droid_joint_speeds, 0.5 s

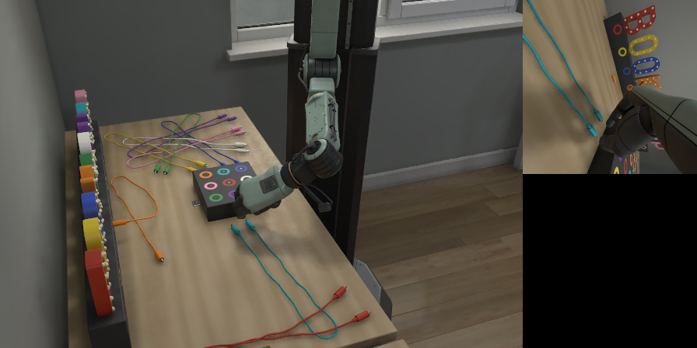R joints -11 -11 94 -51 -92 51, 357 -122 50, -44 -41 -80, 65 -76 4, 9, tips 20 36 149, 21 76 150, 8 52 89, -14 48 79. Torso joints 790. Base. Camera 1377 190 840, -81 -22 -53, -26 97 -1

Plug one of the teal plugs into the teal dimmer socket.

[-0.20, 0.35, -0.77, -0.27, -0.25, 0.02, 0.92, 0.000, 0.000, 0.000, 0.000, 0.000, 0.000, 0.000, 0.000, 0.000, 0.000, 0.000, 0.000, 0.000, 0.000, 0.000, 0.000]
